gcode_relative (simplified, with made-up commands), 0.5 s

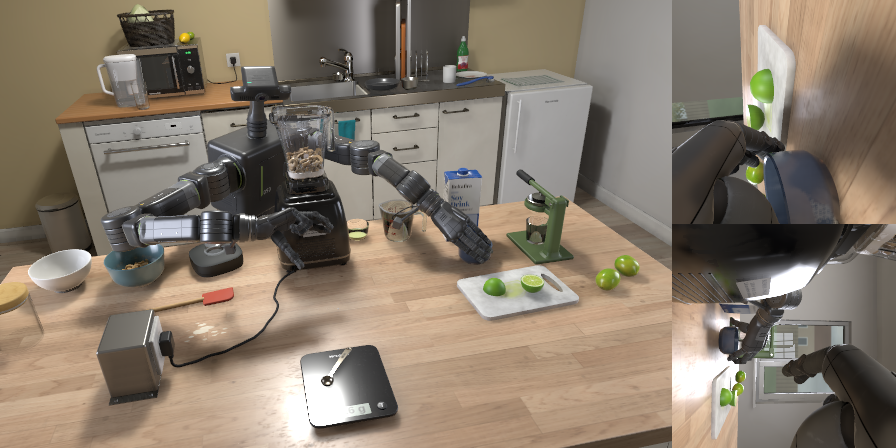R 552 -372 1048, 86 18 -48, 0 94 35, 96, tips 15 -12 123, 24 105 125, 6 107 125, -10 40 66, -21 39 60. L 799 -13 936, 54 51 -67, -68 73 0, 96, tips 15 12 123, 21 -104 125, 4 -106 126, -13 -107 122, -27 -102 104. Camera 1213 -1174 1628, -53 72 -45, 82 57 -5

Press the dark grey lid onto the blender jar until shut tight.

T1 G91 G1 X-13.5 Y-10.8 Z-2.0 A8.0 B7.2 C-4.2 S73.2
T1 M100 (thumb) -0.5 16.5 0.2
T1 M100 (index) 0.0 -12.9 1.1
T1 M100 (middle) 0.0 -16.9 0.2
T2 G91 G1 X-9.4 Y-6.5 Z33.9
